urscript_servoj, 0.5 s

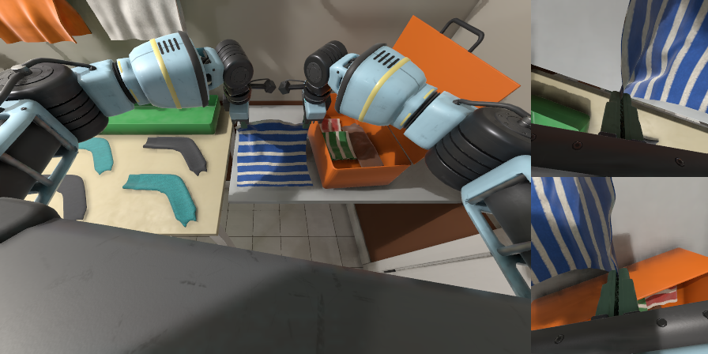R joints 110 8 -85 58 73 -81 -50, 662 -47 903, 23 3 -97, 96 18 23, 2. L joints 114 27 -92 81 76 -81 -25, 627 154 906, 24 4 -97, -96 -17 -24, 2. Torso joints 408. Base. Head 9 57. Camera 181 11 1300, 53 9 -84, 16 -99 0
servoj([1.9259, 0.1388, -1.4781, 1.0171, 1.2800, -1.4139, -0.8729]) # right
rq_move(250) # right
servoj([1.9911, 0.4703, -1.6012, 1.4113, 1.3188, -1.4121, -0.4289]) # left
rq_move(251) # left
set_torso([0.408])
set_base([0.000, 0.000, 0.0000])
set_head([0.1603, 0.9987])

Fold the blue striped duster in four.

servoj([1.8882, 0.0209, -1.5324, 0.8150, 1.1961, -1.3504, -0.9010]) # right
rq_move(255) # right
servoj([1.9383, 0.4335, -1.6357, 1.3043, 1.2665, -1.3071, -0.4646]) # left
rq_move(255) # left
set_base([0.000, 0.000, 0.0001])
set_head([0.1596, 0.9976])
